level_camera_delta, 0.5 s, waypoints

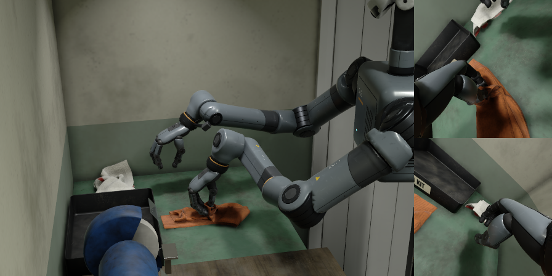R -140 773 1683, -9 100 -2, -98 -10 -18, 30, tips 17 25 123, 26 71 124, 6 71 124, -15 72 121. L -16 850 1534, 21 98 -1, 98 -21 2, 0, tips 16 -40 123, 24 -55 125, 6 -54 124, -13 -54 122. Base. Camera 1732, -1 38 93, 100 2 0

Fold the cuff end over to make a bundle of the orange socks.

R500500500500500500503t499497500i500500500m500499500r500500500 L500500500500500500535t501519501i502483500m500481500r498481499 B500500500
